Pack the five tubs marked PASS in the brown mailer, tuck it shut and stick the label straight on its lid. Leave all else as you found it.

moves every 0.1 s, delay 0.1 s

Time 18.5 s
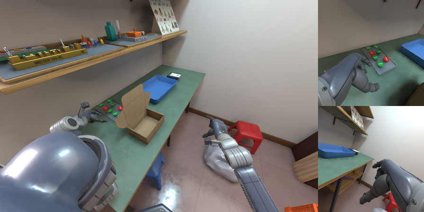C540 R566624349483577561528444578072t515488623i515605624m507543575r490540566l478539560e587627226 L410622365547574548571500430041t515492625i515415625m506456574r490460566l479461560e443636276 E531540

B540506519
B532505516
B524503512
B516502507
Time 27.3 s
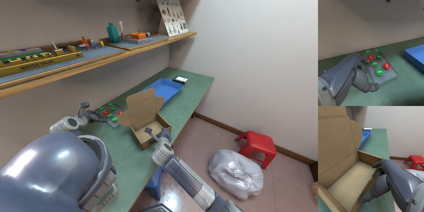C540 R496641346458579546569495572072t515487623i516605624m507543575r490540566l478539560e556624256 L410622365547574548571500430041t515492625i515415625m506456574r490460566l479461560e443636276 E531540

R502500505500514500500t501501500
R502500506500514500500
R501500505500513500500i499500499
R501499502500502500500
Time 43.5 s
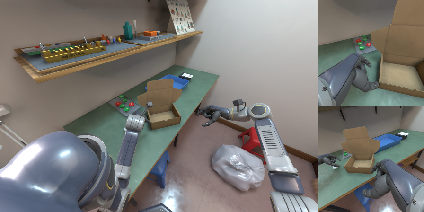C540 R556610350430570490486500599041t515508624i515585626m507543575r490540566l479539560e593605258 L472630367544580541568500427040t515490625i515416626m506457574r490460566l479461560e460638262 E531540

L452518498507506491500
L453518498508506492500
L455517497507506492500
L464513497506504493500
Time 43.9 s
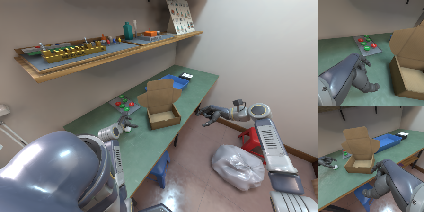C540 R556610350430570490486500599041t515508624i515585626m507543575r490540566l479539560e593605258 L451638366558568545561499421042t515492625i515415625m506457574r490460566l479461560e465638258 E531540

L480506499504502496500
L494501499
hold
hold
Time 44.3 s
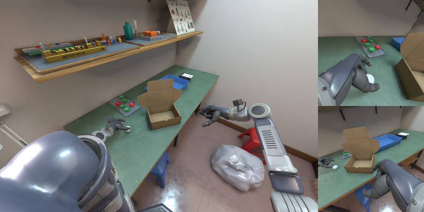C540 R556610350430570490486500599041t515508624i515585626m507543575r490540566l479539560e593605258 L443641366563563546559500419042t515492625i515415625m506457574r490460566l479461559e465638260 E531540

hold
hold
L500515499
L500530499t500497500i500504500
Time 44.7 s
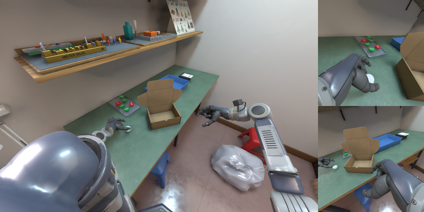C540 R556610350430570490486500599041t515508624i515585626m507543575r490540566l479539560e593605258 L443643366563563546559500419042t515492625i515415625m506457574r490460566l479461560e466638259 E531540

L500527499i500503500r500499499
L500516499t501492500i501508500m500500498r500499498l500500498
L500507499t500499500i500501500m500500501r500499500l500501500
Lt500494500i500507500m500500499r500500499l500500499
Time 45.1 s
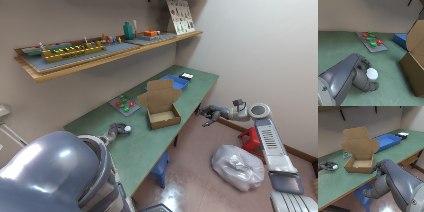C540 R556610350430570490486500599041t515508624i515585626m507543575r490540566l479539560e593605258 L443652366563563546559500419033t515487625i515421626m506457573r490459565l478461558e467637257 E531540

Lt500502500i500498500m500500501r500500501l500500501
Lt500498500i500504500
Lt500496500i500505500
Lt500496500i500505500
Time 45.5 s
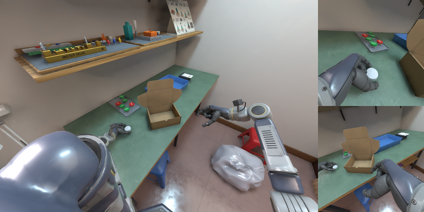C540 R556610350430570490486500599041t515508624i515585626m507543575r490540566l479539560e593605258 L443652366563563546559500419031t515485625i515423626m506457574r490459566l478461559e467637257 E531540

Lt500495500i500504500l501500500
Lt500499500i500501500
Lt500495499i500507499
Lt501489498i501512498m500500497r500500497l500500497
Lt501488498i501513498
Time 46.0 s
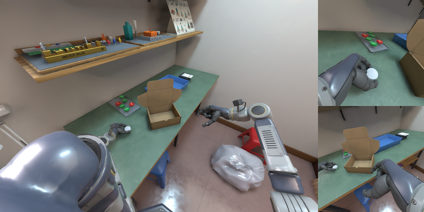C540 R556610350430570490486500599041t515508624i515585626m507543575r490540566l479539560e593605258 L443652366563563546559500419025t515482624i515427625m506457574r490459566l479461559e467637257 E531540

Lt501488498m500500497r500500497l501500497
Li501512498m500500497r500500497l501499498
Lt500490499i501510498m500500497l501499498
Lt500492499i501508498m500500497r500500497l500500498
Lt500494499i501506499m500500497r500500497l500500498
